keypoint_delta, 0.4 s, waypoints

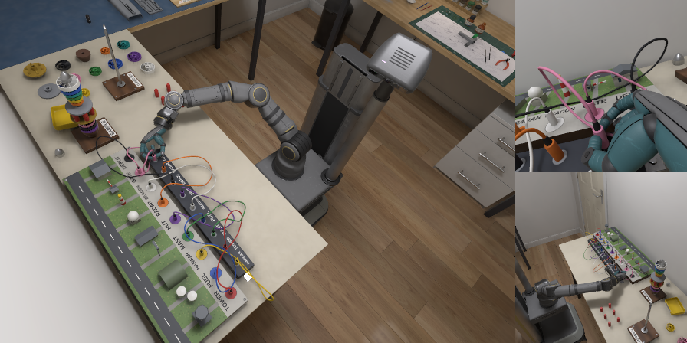R -230 945 623, 30 49 -82, -95 4 -32, 3, tips 17 28 89, 16 51 93, 6 38 53. Base. Camera 987, 11 84 53, 99 -13 0

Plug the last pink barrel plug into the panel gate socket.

R498496502509499503491501497t498493501i498507499m500498506 B500500500
